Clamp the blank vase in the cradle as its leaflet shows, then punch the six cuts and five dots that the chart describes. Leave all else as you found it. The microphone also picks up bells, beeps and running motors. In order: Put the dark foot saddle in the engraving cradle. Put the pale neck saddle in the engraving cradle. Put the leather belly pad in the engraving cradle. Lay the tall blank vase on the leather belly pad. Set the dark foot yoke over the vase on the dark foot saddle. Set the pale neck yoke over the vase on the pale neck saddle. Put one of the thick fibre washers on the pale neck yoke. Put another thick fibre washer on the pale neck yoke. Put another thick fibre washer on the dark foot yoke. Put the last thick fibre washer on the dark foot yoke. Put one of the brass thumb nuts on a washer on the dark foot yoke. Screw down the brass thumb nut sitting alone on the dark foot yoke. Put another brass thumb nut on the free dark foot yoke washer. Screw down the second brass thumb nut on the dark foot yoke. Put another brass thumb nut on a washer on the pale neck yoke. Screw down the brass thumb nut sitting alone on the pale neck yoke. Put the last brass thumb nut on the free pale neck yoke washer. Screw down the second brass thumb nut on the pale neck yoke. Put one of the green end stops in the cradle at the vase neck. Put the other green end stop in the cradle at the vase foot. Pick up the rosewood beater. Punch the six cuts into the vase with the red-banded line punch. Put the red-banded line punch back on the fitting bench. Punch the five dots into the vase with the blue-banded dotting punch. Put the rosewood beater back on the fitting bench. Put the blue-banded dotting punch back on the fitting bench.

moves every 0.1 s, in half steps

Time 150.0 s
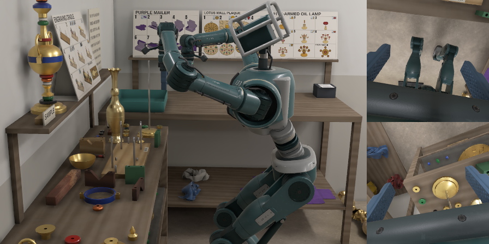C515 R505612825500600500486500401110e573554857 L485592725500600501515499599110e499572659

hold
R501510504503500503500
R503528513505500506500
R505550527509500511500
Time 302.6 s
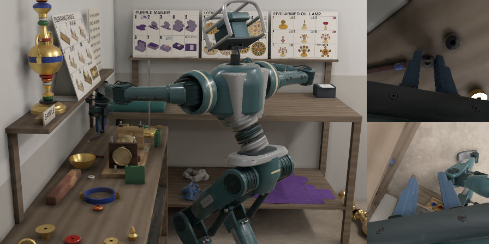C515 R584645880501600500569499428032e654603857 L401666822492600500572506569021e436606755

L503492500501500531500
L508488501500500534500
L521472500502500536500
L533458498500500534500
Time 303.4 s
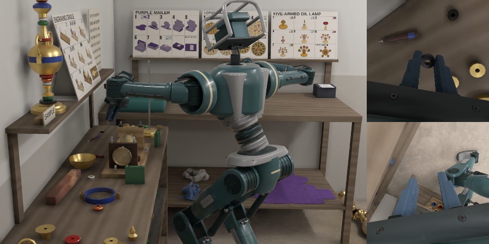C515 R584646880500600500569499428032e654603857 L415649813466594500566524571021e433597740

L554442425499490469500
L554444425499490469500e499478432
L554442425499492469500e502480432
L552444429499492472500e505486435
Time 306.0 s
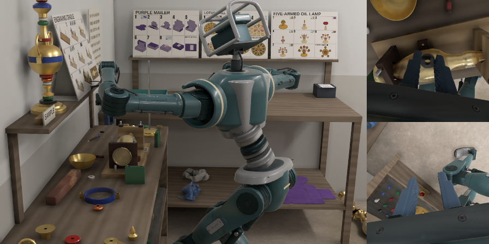C515 R555645838501600500583499445032e629603832 L428629716500600500545500589021e444592648

B479527524
B483522520
B487517515
B492511509
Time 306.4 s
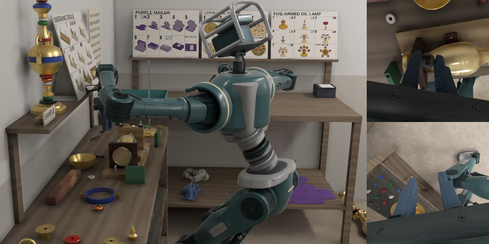C515 R549645827501600500586499449032e623603824 L429629698500600500540500592021e449592629

B496505504
hold
hold
hold
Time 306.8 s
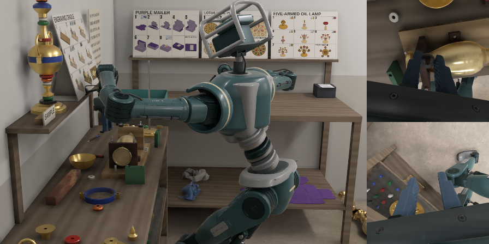C515 R549646826501600500586499449032e623603823 L429629697500600499540501592021e450592627

hold
L508504488
L516510478502502499500
L519516476
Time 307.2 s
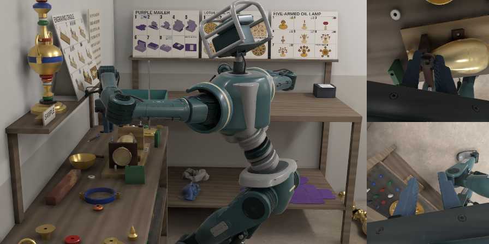C515 R549645826501600500586499449032e623603823 L431631694500600500540500592021e451592624

L514518480
L508518488
L503516497
L500516500
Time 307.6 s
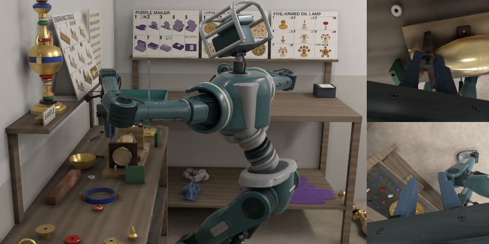C515 R549645826501600500586499449032e623603823 L433634692501600500540500592021e453594621

L500514500
L499512498
L499512498
hold
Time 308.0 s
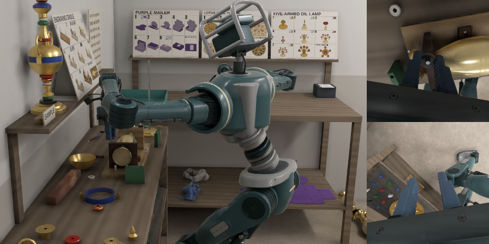C515 R549646826501600500586499449032e623603823 L433636692501600500540500591021e453595620

L497504500
hold
hold
L497508500
L497514500
